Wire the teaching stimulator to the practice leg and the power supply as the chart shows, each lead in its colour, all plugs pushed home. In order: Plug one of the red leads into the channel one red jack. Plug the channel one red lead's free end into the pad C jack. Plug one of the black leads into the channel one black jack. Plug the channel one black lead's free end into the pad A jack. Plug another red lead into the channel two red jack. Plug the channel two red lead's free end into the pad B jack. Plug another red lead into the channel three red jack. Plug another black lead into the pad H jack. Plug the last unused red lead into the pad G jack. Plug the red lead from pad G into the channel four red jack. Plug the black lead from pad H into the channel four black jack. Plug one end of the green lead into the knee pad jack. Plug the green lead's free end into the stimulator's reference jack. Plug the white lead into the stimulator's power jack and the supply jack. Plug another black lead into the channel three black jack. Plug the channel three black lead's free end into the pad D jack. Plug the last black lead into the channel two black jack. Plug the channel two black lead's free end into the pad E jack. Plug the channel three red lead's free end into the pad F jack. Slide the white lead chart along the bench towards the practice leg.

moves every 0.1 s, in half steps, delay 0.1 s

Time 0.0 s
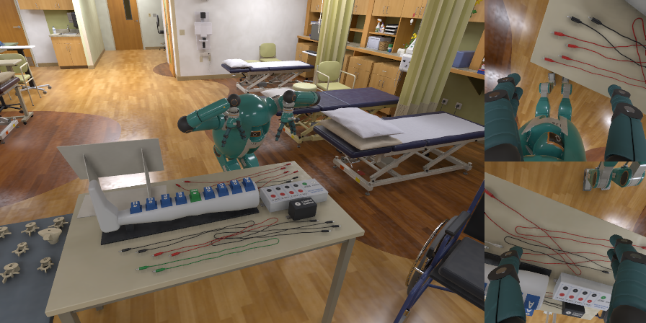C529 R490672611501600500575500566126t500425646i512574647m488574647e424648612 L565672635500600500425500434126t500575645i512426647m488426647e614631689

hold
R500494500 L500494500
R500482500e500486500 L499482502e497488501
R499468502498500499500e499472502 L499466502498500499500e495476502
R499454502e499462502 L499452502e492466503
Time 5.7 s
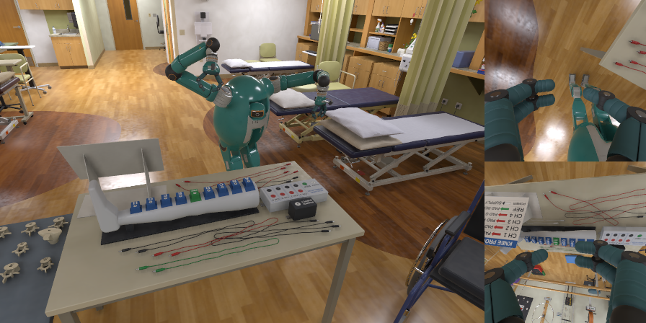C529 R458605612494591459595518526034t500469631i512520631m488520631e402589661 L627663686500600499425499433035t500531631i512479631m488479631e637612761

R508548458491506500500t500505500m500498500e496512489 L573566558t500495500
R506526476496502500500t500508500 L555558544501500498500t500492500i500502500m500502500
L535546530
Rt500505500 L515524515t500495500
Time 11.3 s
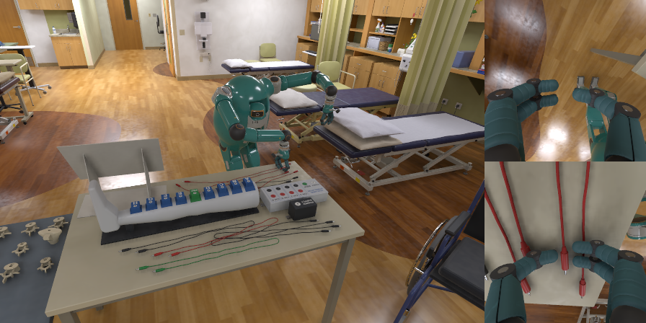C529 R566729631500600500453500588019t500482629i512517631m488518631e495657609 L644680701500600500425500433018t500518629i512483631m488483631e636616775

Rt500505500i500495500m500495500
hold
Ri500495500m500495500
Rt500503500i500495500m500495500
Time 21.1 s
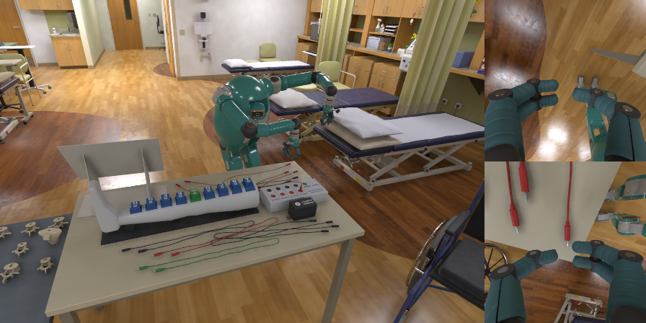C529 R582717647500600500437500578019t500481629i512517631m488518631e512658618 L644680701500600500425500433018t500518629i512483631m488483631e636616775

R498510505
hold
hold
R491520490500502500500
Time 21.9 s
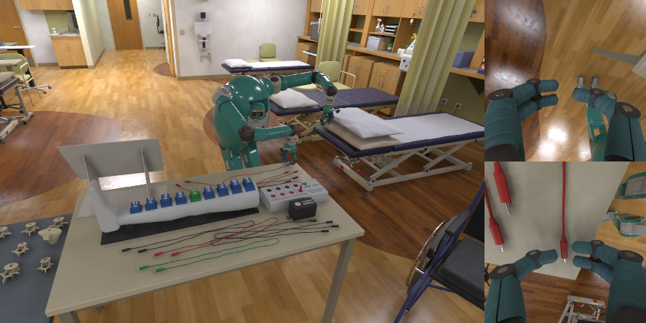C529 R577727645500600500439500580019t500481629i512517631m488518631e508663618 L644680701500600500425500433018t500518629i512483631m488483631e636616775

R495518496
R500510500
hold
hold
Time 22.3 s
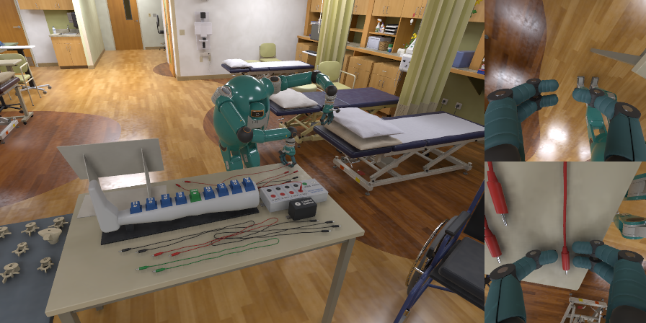C529 R576730643500600500440500580019t500481629i512517630m488518630e506665618 L644680701500600500425500433018t500518629i512483631m488483631e636616775

R500504500t500504501i500496501m500495501
hold
R500502500t500504500i500495500
Rt500503500i500495500m500495500
Rt500503500i500495500m500495500
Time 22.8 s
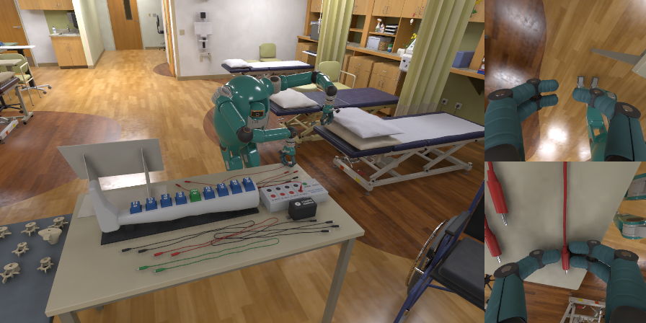C529 R576729643500600500440500580010t500486629i512512630m488513631e506665618 L644681701500600500425500433018t500518629i512483631m488483631e636616775

Rt500503500i500495500m500495500
R500500500t500499500i500500501m500499500
Rt500506496i500495497m500494497
R500502500t500514491i500489493m500489493
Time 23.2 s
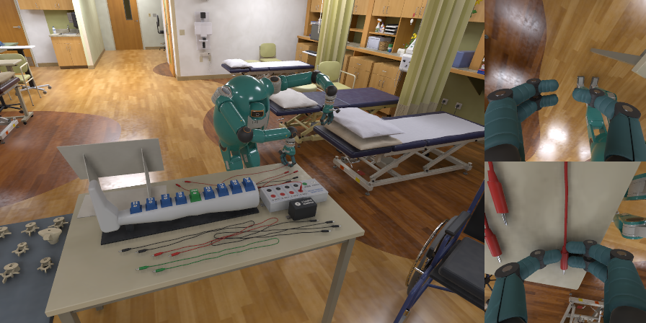C529 R576729643500600500440500580006t500486630i512509631m488510631e506665618 L644680701500600500425500433018t500518629i512483631m488483631e636616775

Rt500518488i500485491m500485491
R500502500
Rm500485491
Rt500517489
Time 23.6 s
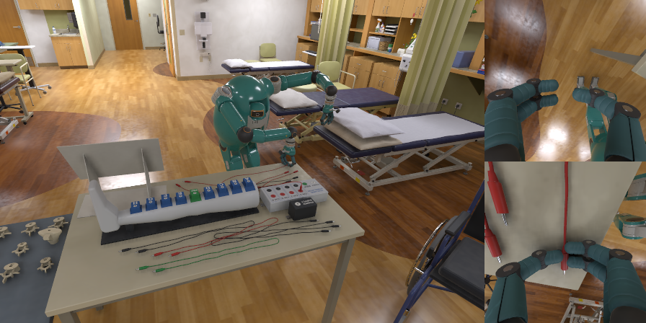C529 R577729643500600500440500580002t500489628i512508630m488509630e506665618 L644680701500600500425500433018t500518629i512483631m488483631e636616775

hold
Ri500486492
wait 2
R494478493
R485452485498498499500
R471434466488494497500
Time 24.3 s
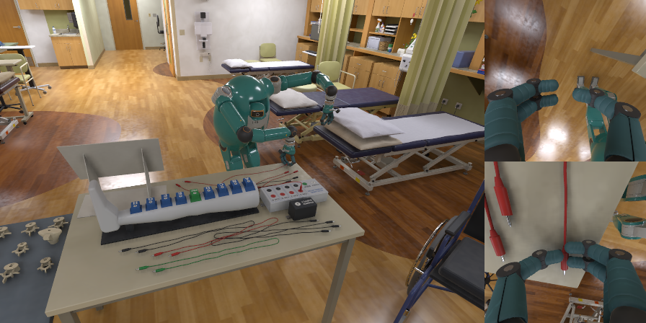C529 R576726642500600500440500580002t500489629i512507630m488509630e506664617 L644681701500600500425500433018t500518629i512483631m488483631e636616775

R455432448477490497500
R445434432467484496500
R438442427460482498500
R434450425455480498500
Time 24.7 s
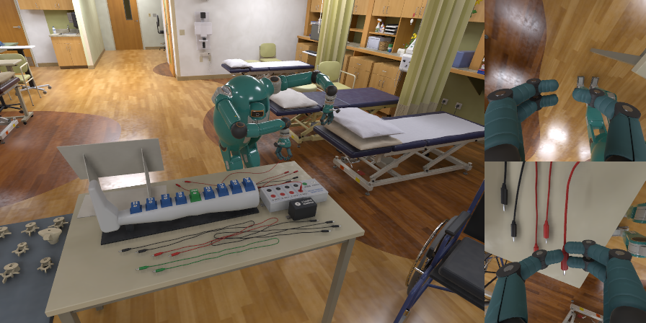C529 R566712630504598480433518572002t500489629i512507630m488509630e497655609 L644680701500600500425500433018t500518629i512483631m488483631e636616775

R436454426452480499500
R438460427451480503500
R439464430448480504500
R439464430447482505500
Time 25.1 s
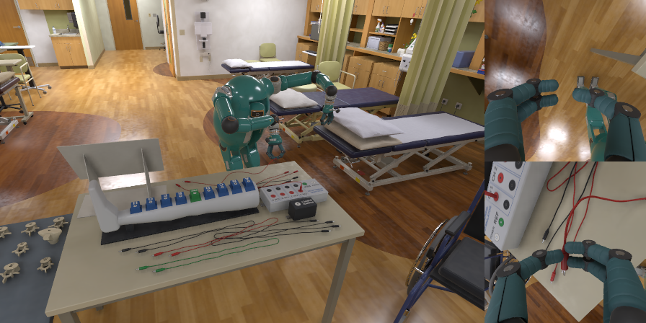C529 R552701612511585448424541550002t500489629i512507630m488509630e485644603 L644680701500600500425500433018t500518629i512483631m488483631e636616775

R441466431447482507500
R442468429446484509500
R440470428447486512500
R438468427448488514500
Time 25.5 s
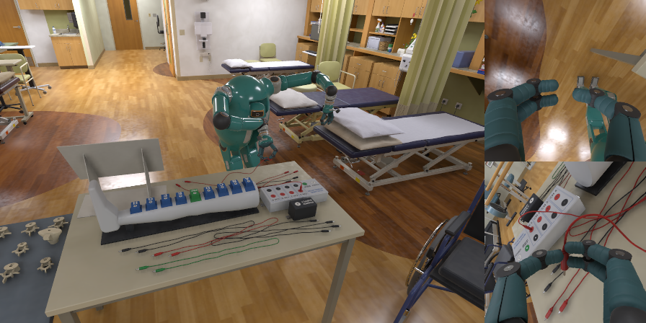C529 R537692594516554418415550517002t500489629i512508630m488509630e471636600 L644680701500600500425500433018t500518629i512483631m488483631e636616775

R439468425448488514500
R438470423449490517500
R436470422451492518500
R435468419454494519500
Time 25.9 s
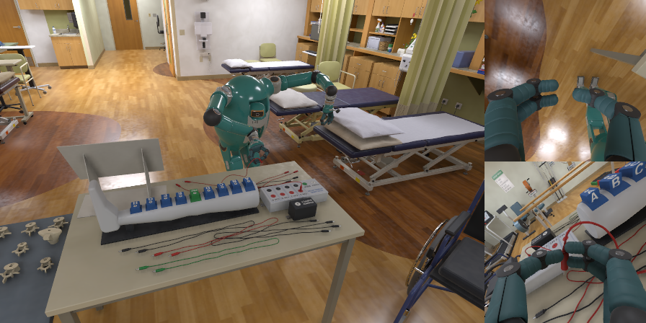C529 R525686579518526405410543494002t500489629i512508630m488509630e461633600 L644680701500600500425500433018t500518629i512483631m488483631e636616775

R430468415458496521500
R428468410466498522500
R427468407476500525500
R425466406486500527500e437452525
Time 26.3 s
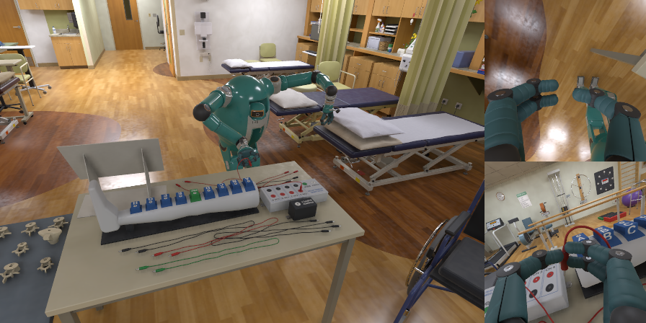C529 R510678559519501402405524482002t500489629i512508630m488509630e448627602 L644680701500600500425500433018t500518629i512483631m488483631e636616775

R423468405493500525500e440452528
R422472405496500524500e443460530
R422478403497500523500
R425486406496500518500
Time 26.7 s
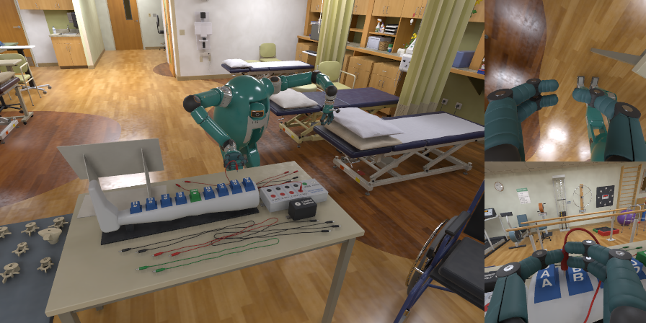C529 R491671535519498402402502481002t500489629i512508630m488509630e432616610 L644680701500600500425500433018t500518629i512483631m488483631e636616775

R432500416498500514500
R448520438499500508500
R470532463500500504500
R488526484
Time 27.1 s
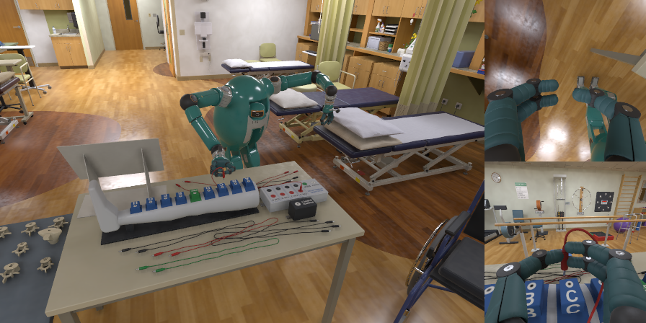C529 R480673522519498402402494481002t500489629i512508630m488509630e430617611 L644680701500600500425500433018t500518629i512483631m488483631e636616775

hold
hold
hold
hold
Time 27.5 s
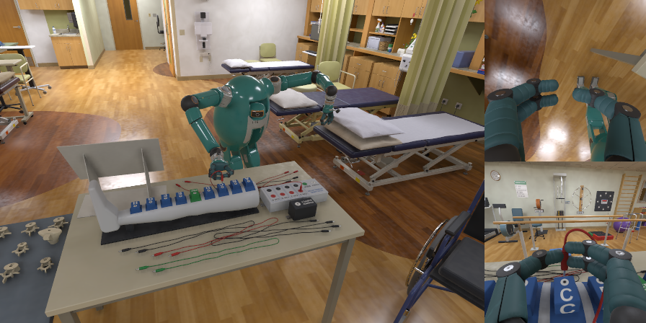C529 R479675521519499402402494481002t500489629i512508630m488509630e431619610 L644680701500600500425500433018t500518629i512483631m488483631e636616775

R501506498498500499500
R501510498
R499512497497500501500
R500510496
R501514498
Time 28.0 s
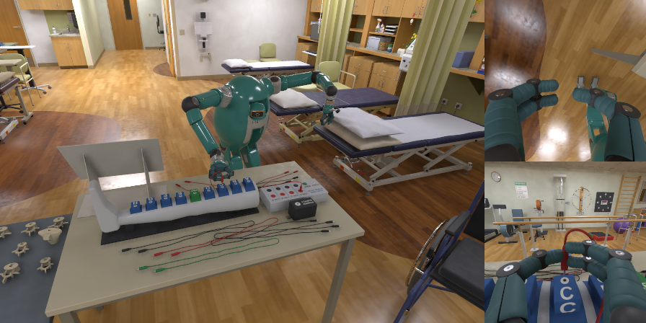C529 R479677520519497402402493481002t500489629i512508630m488509630e433620609 L644680701500600500425500433018t500518629i512483631m488483631e636616775

R501514498
R499512497
R502508496
R502508496
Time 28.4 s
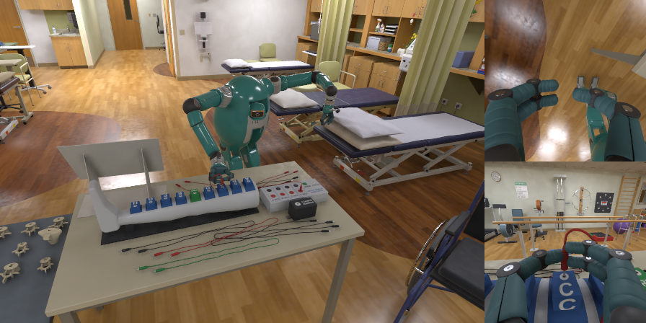C529 R479680520519497402402493481002t500489629i512508630m488509630e434622608 L644680701500600500425500433018t500518629i512483631m488483631e636616775

R502508496
R501510498
R500510500
hold
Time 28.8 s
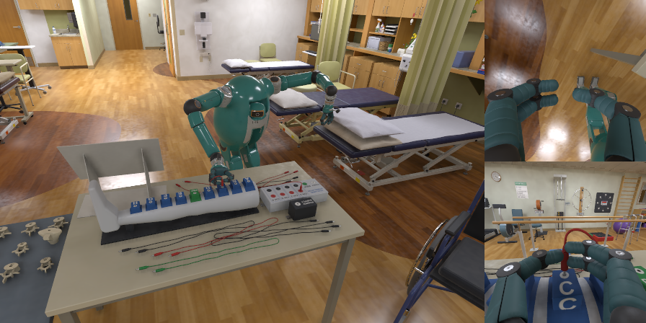C529 R479681519519497402402493481002t500489629i512508630m488509630e435623607 L644680701500600500425500433018t500518629i512483631m488483631e636616775

hold
hold
hold
R500508500
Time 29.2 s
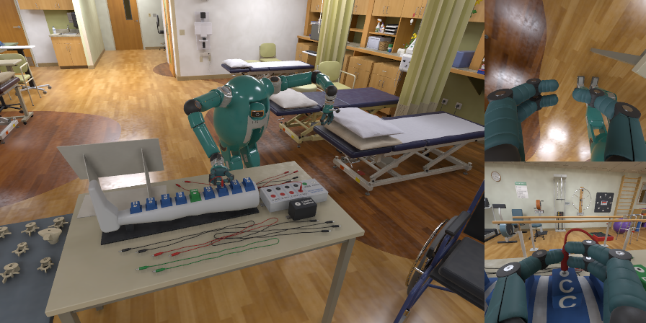C529 R479681519519497402402493481002t500489629i512508630m488509630e435623607 L644681701500600500425500433018t500518629i512483631m488483631e636616775

R500516500
R500522500
R500528500
R500530500
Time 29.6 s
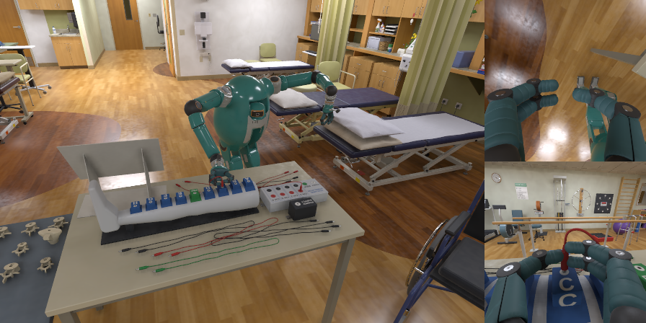C529 R479682520519496402402493481002t500489629i512508630m488509630e436624607 L644680701500600500425500433018t500518629i512483631m488483631e636616775

R498532499
R499528497
R499526497
hold
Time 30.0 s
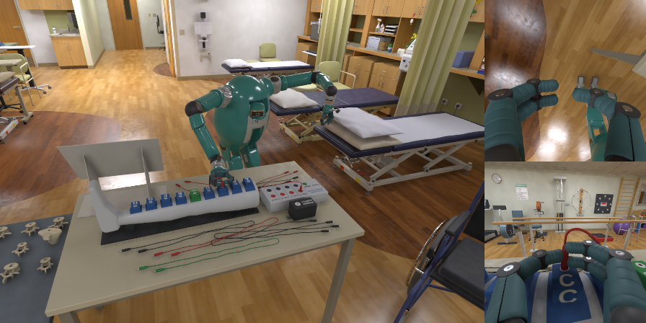C529 R479683520519495402402493481002t500489629i512508630m488509630e437626606 L644681701500600500425500433018t500518629i512483631m488483631e636616775

hold
R500512496502500501500t500515489i500487492m500486492
R499516497504500502500t500507495i500496496m500495496
Rt500496500i500506500m500505500
R499512502t500493502i500509501m500508501
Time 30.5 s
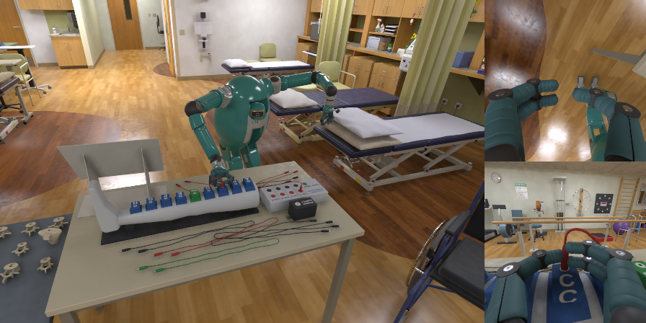C529 R479684520519496402402493481003t500489629i512508630m488510630e436625607 L644681701500600500425500433018t500518629i512483631m488483631e636617775

R501502522t500492502i500510501m500508501
R507492549t500493501i500507501
R528490571509500495500t500495500i500502500m500502500
R551490577521500487500t500499500
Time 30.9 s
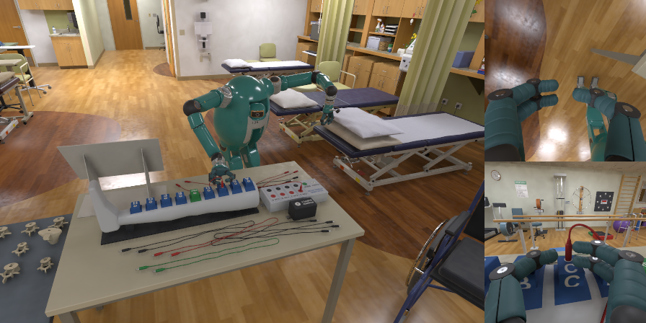C529 R480684527519498402402494481020t500481630i512518631m488518631e434624608 L644680701500600500425500433018t500518629i512483631m488483631e636616775

R574502576532500481500t500501500
R586512568538504477500t500502500
R589516561544506475500e534486487
R587518556546508474500
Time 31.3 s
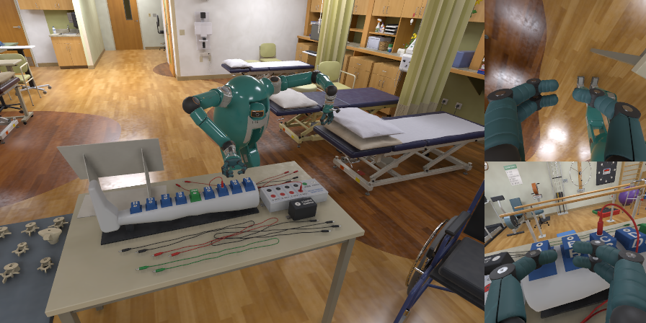C529 R497685543518520404402513484020t500481630i512518631m488518631e434620608 L644680701500600500425500433018t500518629i512483631m488483631e636616775

R582520553547512472500
R580524552549514473500
R577522549548518475500
R577522549549520478500
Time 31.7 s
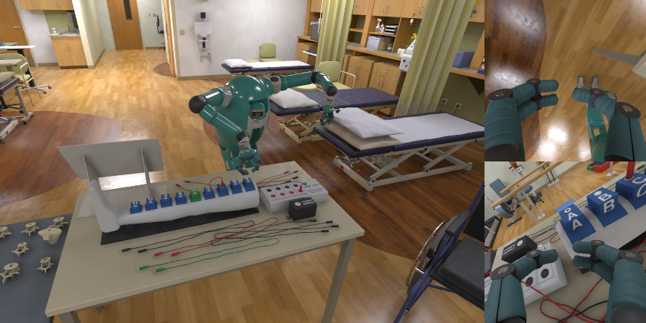C529 R515689555517549415407536502019t500481630i512518630m488518631e442617605 L644680701500600500425500433018t500518629i512483631m488483631e636616775

R575524548548524480500
R574524545548526480500
R574526545549528482500
R574526545548530486500
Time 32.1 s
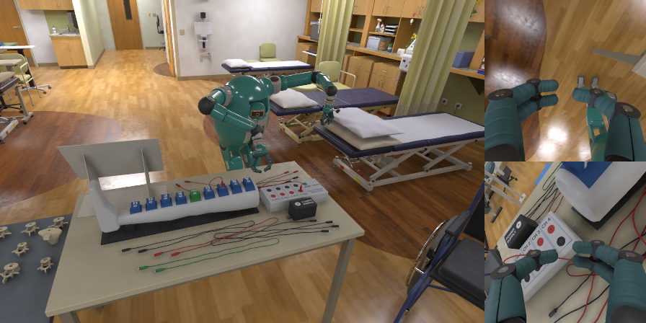C529 R533696567512578438418543538019t500481630i512518630m488518631e459618601 L644680701500600500425500433018t500518629i512483631m488483631e636616775

R575528548547532488500e576510492
R575530548546534490500
R579530550544534493500
R579532550544534495500
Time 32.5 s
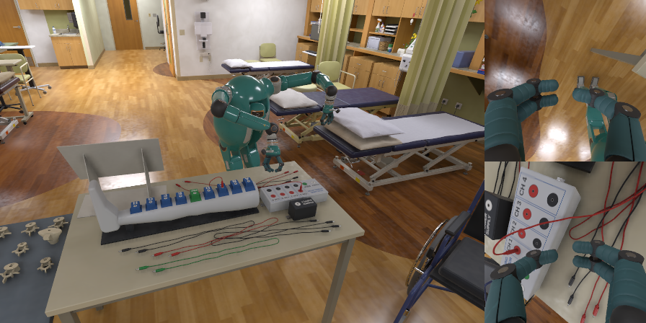C529 R548702577507592462433532566019t500481630i512518630m488518631e471620600 L644680701500600500425500433018t500518629i512483631m488483631e636616775

R581538550542532499500
R582542551539532500500
R580548552532528501500
R573552547527524503500
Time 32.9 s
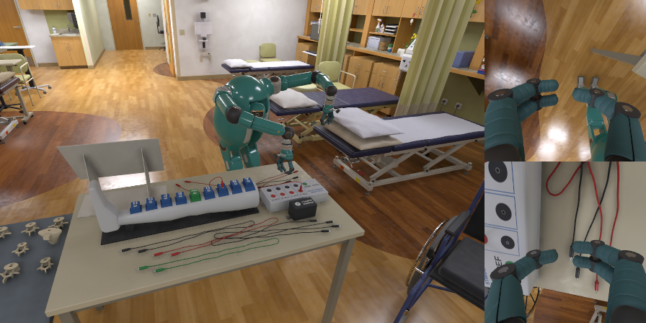C529 R568712590501600493454507589019t500481630i512518630m488518631e496633604 L644680701500600500425500433018t500518629i512483631m488483631e636616775

R548554534516516503500
R527548518506508501500e535528520
R510530507
hold
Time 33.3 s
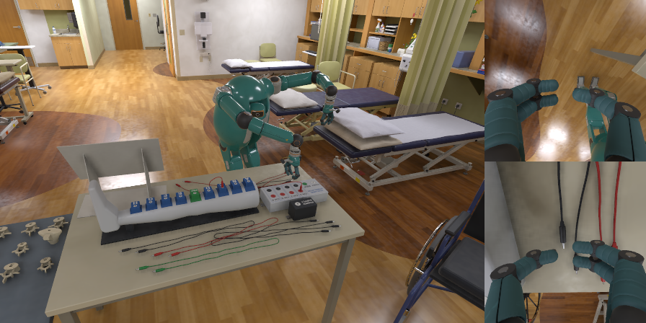C529 R575721596499600501461498592019t500481630i512518630m488518631e505639608 L644680701500600500425500433018t500518629i512483631m488483631e636616775

hold
hold
R487516494
R477532488
R471536485
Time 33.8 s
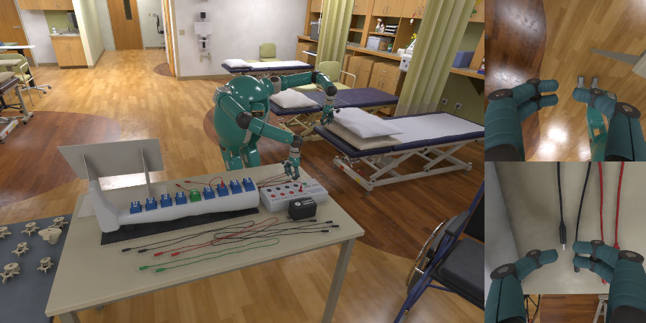C529 R573724595499600501461499592019t500481630i512518630m488518631e504642608 L644680701500600500425500433018t500518629i512483631m488483631e636616775

R473528486499500497500
R484522493
R493516497
hold
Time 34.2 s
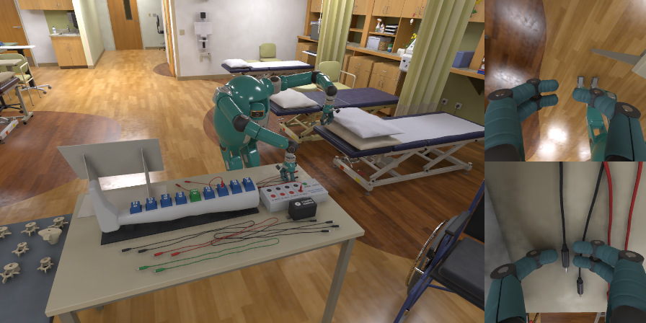C529 R569729593500600501461500592019t500481630i512518630m488518631e500644607 L644680701500600500425500433018t500518629i512483631m488483631e636616775

hold
hold
hold
Rt500504500i500495500m500495500
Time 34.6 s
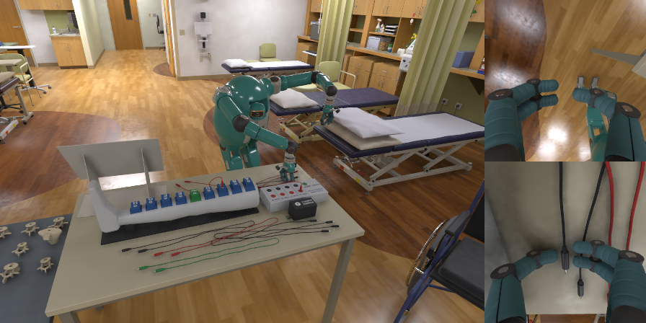C529 R569729593501600501461499592019t500482629i512518630m488518630e500644607 L644680701500600500425500433018t500518629i512483631m488483631e636616775

hold
R498502499t500504500i500495500
Rt500503500i500495500m500496500
Rt500503500i500495500m500496500
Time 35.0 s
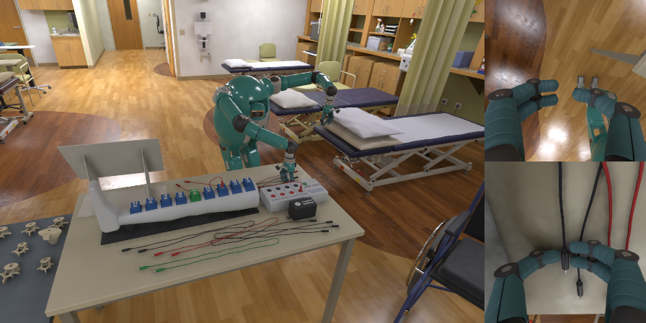C529 R569729593500600501461499592010t500486629i512513630m488513630e500644607 L644681701500600500425500433018t500518629i512483631m488483631e636616775

R501502498t500503500i500495500m500496500
R501500498t500499500i500495500m500499500
Rt500503498i500497499m500498499
R501502498t500510494i500492495m500492496
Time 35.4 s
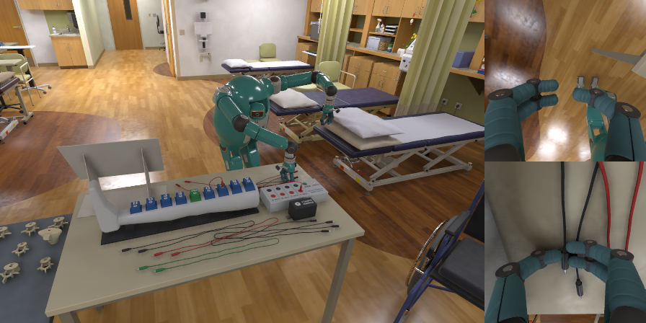C529 R569729593500600501461499592006t500487630i512509631m488511630e500644607 L644680701500600500425500433018t500518629i512483631m488483631e636616775

Rt500517489i500488492m500487493
Rt500517488i500486491m500486492
Rm500486492
Rt500516488
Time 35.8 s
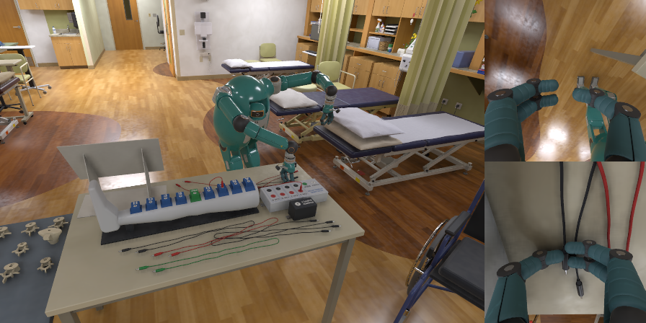C529 R569729593500600501461500592002t500490628i512508629m488510629e500644607 L644680701500600500425500433018t500518629i512483631m488483631e636616775

Rm500485492
hold
R500486500
R500464500
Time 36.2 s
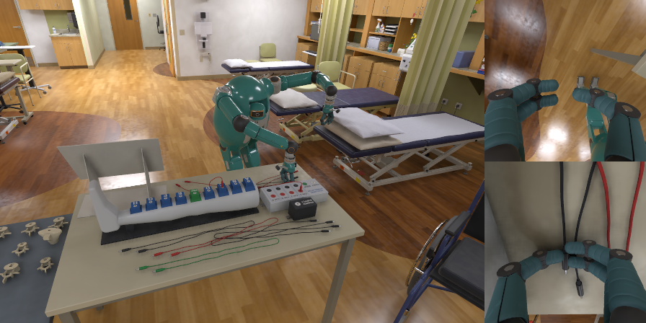C529 R569729593500600501461499592002t500490629i512508629m488510630e500644607 L644680701500600500425500433018t500518629i512483631m488483631e636616775

R499436502500490500500
R498418504500472500500
R497410501495456502500
R496418498486450503500e492444492
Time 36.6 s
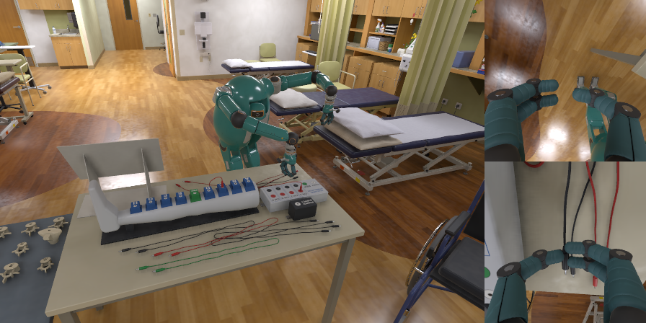C529 R568714593500600500449500586002t500490629i512508629m488510630e497637605 L644680701500600500425500433018t500518629i512483631m488483631e636616775

R501432494473452506500
R501450487460460511500
R503464484451466513500
R505470478446470514500
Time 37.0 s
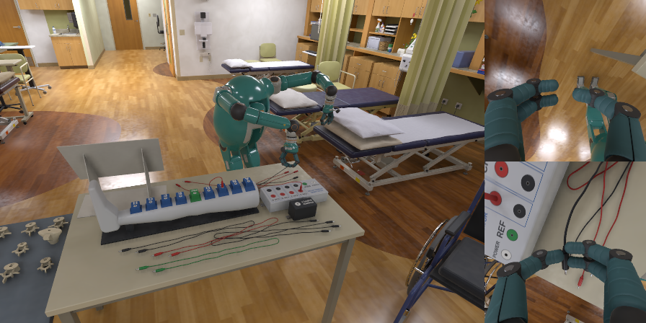C529 R568700590498597476423514562002t500490629i512508629m488510630e497626604 L644680701500600500425500433018t500518629i512483631m488483631e636616775

R507478475445472515500
R507484475444474519500
R506490472445478522500
R508494471444480523500
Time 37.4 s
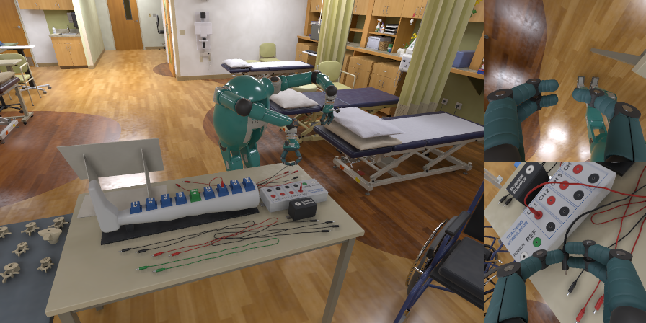C529 R570695584496578438410524536002t500490629i512508629m488510630e503621607 L644680701500600500425500433018t500518629i512483631m488483631e636616775

R507496468443484525500e559510530
R508498466443486525500e559520535
R509502465443488525500e558534536
R510504463444490528500
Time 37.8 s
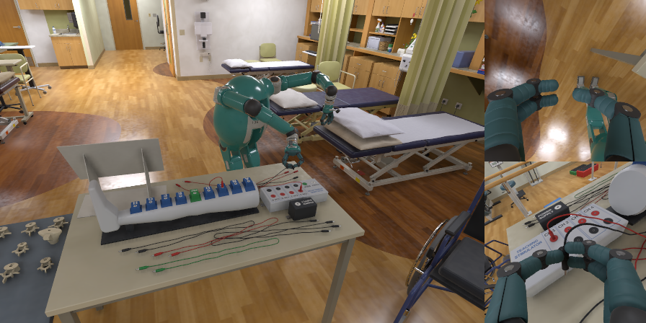C529 R572693576494544410403517515002t500490629i512508629m488510630e515623613 L644680701500600500425500433018t500518629i512483631m488483631e636616775

R511512461446494529500
R513512455449496528500
R511524459461498520500
R509536469477498512500
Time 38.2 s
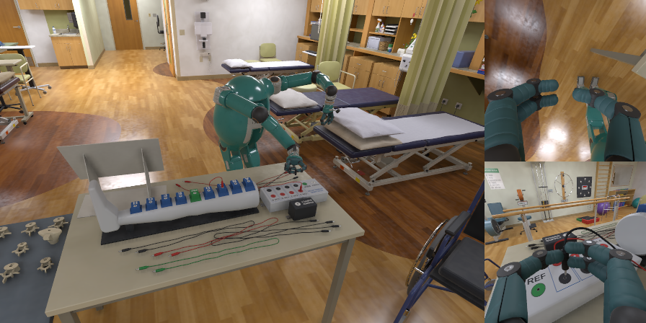C529 R574694567493504400400501507002t500490629i512508629m488509630e526636622 L644680701500600500425500433018t500518629i512483631m488483631e636616775

R504534480491500505500
R500520491
hold
hold
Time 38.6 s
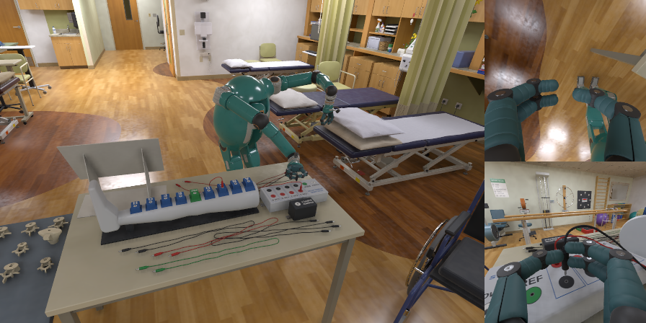C529 R575699563493497400400498507002t500490629i512508630m488509630e528648627 L644680701500600500425500433018t500518629i512483631m488483631e636616775

hold
hold
R500504500499500502500
R500506500
R500508500501498503500
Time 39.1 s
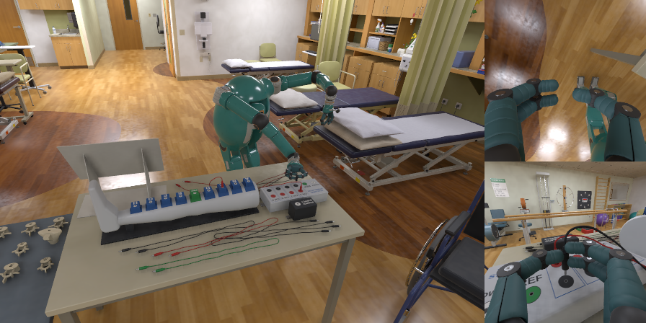C529 R575700563493496400400498507002t500490629i512508630m488509630e528648628 L644680701500600500425500433018t500518629i512483631m488483631e636616775

R501510498
R501510498e493518501
R500512500e491522500
R499508497
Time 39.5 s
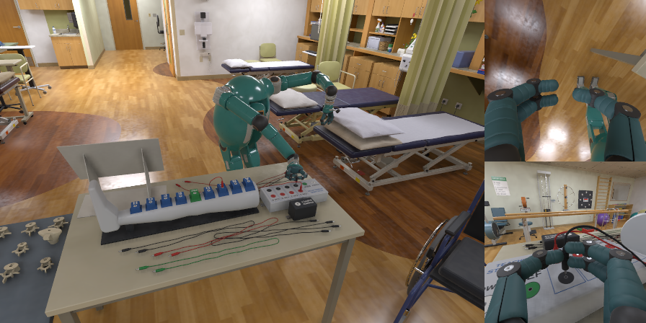C529 R576702563494497400400497506002t500490629i512508630m488509630e527650628 L644680701500600500425500433018t500518629i512483631m488483631e636616775

R499510497499500502500
R500506496
R499508497500500500500
R500510500
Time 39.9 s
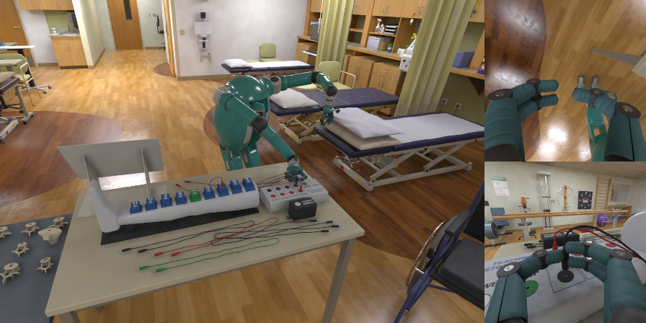C529 R575704562494496400400496507002t500490629i512508630m488509630e527653629 L644680701500600500425500433018t500518629i512483631m488483631e636616775

R500510500
hold
hold
hold
R500508500
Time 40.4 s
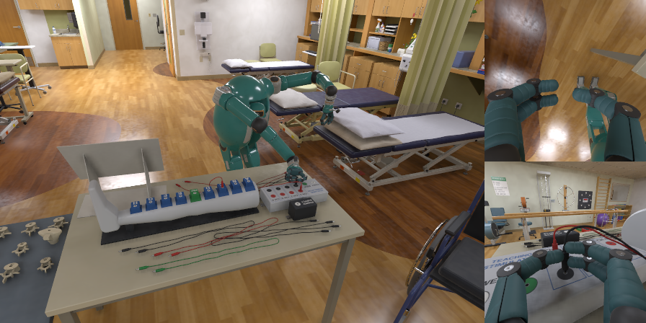C529 R575705562494496400400496507002t500490629i512508630m488509630e527655629 L644680701500600500425500433018t500518629i512483631m488483631e636616775

R500512500
R500518500
R500522500
R500526500
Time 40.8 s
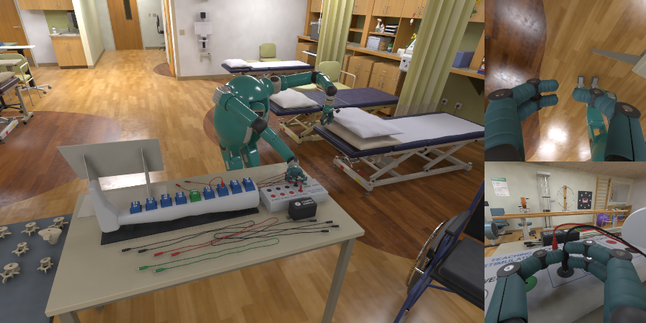C529 R575706562493496400400497507002t500490629i512508630m488510630e527657631 L644680701500600500425500433018t500518629i512483631m488483631e636616775

R500526500
R498526499
hold
hold
